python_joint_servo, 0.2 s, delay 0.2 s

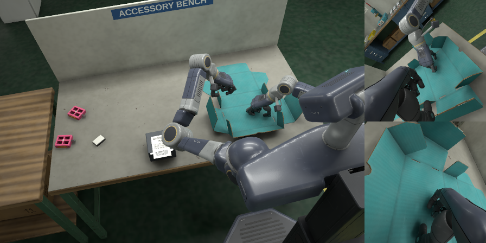R joints 32 56 -81 81 64 -65 -18, 507 -51 2, -6 -12 -99, 47 87 -13, 22, tips 16 22 106, 17 73 107, 6 44 74, -10 40 66, -21 39 59. L joints 33 73 -59 73 88 -93 -54, 537 137 176, 5 9 -99, -3 100 9, 17, tips 17 -25 107, 17 -70 108, 6 -44 74, -10 -40 66, -21 -40 58. Torso joints 544. Base. Camera -312 444 1172, 60 -8 -79, -22 -97 -6
right.servo_j([0.559, 0.984, -1.407, 1.418, 1.115, -1.127, -0.319])
right.gripper.move(0.022)
right.move_thumb(0.016, 0.022, 0.106)
right.move_index(0.017, 0.073, 0.107)
right.move_middle(0.006, 0.044, 0.074)
right.move_ring(-0.010, 0.040, 0.066)
right.move_little(-0.021, 0.039, 0.059)
left.servo_j([0.581, 1.274, -1.022, 1.278, 1.536, -1.618, -0.947])
left.gripper.move(0.017)
left.move_thumb(0.017, -0.025, 0.107)
left.move_index(0.017, -0.070, 0.108)
left.move_middle(0.006, -0.044, 0.074)
left.move_ring(-0.010, -0.040, 0.066)
left.move_little(-0.021, -0.040, 0.058)
torso.move(0.544)
base.move(0.000, 0.000, 0.000)

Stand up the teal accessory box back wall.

right.servo_j([0.550, 0.980, -1.425, 1.397, 1.108, -1.142, -0.322])
right.move_thumb(0.016, 0.021, 0.106)
right.move_index(0.016, 0.073, 0.111)
right.move_little(-0.021, 0.039, 0.060)
left.servo_j([0.438, 1.302, -0.965, 0.940, 1.516, -1.506, -1.185])
left.move_thumb(0.017, -0.026, 0.107)
left.move_index(0.017, -0.068, 0.108)
left.move_ring(-0.010, -0.041, 0.066)
left.move_little(-0.022, -0.039, 0.060)
